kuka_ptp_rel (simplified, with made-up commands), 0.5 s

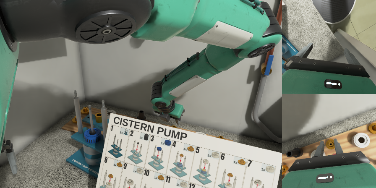R joints 50 68 -96 85 27 -49 -68, 519 -625 853, 34 -47 -82, -81 -58 0, 34. L joints 13 10 -54 116 18 -115 61, 347 2 942, 0 0 -100, 0 100 0, 110. Torso joints 837. Base. Camera -203 -198 1402, 83 -32 -46, -36 -93 0

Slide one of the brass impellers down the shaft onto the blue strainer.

R: PTP_REL {A1 -0.68, A2 -0.68, A3 -0.01, A4 -1.10, A5 -0.47, A6 0.66, A7 0.54}
